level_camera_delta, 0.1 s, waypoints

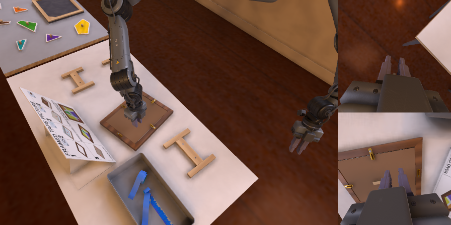R -114 869 581, 0 100 0, -60 -1 -80, 20. L 571 811 424, -11 93 -36, -95 1 31, 20. Base. Camera 960, 4 80 59, 100 -4 0

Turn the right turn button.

R428501472500501500500 L500499500 B500500500
